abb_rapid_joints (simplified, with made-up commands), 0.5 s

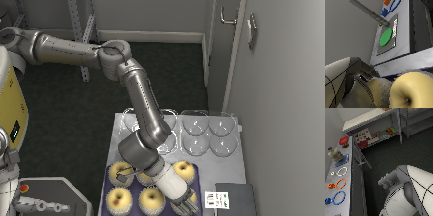R joints 67 129 -33 135 -88 100 -8, 356 -473 272, 76 -13 -64, -45 -82 -36, 104, tips 9 -10 133, 25 112 135, 7 113 135, -11 113 131. L joints 99 6 -75 61 -123 62 -154, 653 -265 48, 35 22 -91, -62 78 -5, 71, tips 11 -7 134, 26 -94 136, 7 -95 135, -11 -47 60. Torso joints 586. Base. Camera 580 -837 1023, 2 70 -71, 100 -2 0
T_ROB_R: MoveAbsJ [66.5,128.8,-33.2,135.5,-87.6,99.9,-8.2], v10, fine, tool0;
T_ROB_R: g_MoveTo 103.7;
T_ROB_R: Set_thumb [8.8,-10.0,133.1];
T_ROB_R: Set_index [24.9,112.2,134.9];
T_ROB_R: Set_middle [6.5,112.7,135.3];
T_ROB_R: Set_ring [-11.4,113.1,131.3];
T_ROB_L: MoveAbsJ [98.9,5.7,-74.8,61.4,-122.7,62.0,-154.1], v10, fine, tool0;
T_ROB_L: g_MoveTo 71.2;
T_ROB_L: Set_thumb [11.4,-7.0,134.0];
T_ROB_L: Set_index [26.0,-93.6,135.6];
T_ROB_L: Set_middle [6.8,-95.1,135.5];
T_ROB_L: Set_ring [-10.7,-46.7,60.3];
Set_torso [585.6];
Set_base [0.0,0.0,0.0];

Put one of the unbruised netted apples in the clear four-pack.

T_ROB_R: MoveAbsJ [66.5,128.7,-33.1,135.5,-87.5,100.1,-8.1], v10, fine, tool0;
T_ROB_L: MoveAbsJ [103.7,9.7,-71.8,63.4,-117.5,65.7,-157.1], v150, fine, tool0;
T_ROB_L: g_MoveTo 56.7;
T_ROB_L: Set_thumb [12.4,-27.8,132.9];
T_ROB_L: Set_index [24.7,-85.1,135.6];
T_ROB_L: Set_middle [6.7,-84.7,133.8];
T_ROB_L: Set_ring [-10.7,-46.8,60.3];
Set_base [0.1,0.1,0.0];
